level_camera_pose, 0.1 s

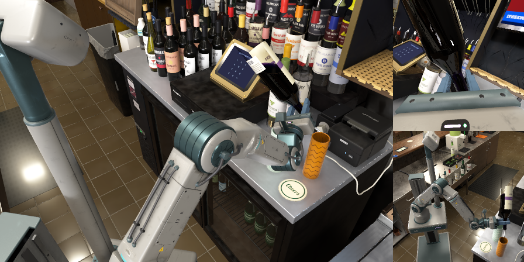R 305 572 796, 40 -18 90, 76 -48 -44, 33. Camera 839, -3 64 77, 100 5 0
R576643449540482590576452456033

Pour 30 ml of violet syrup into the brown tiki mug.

R576642449541482590578455456027
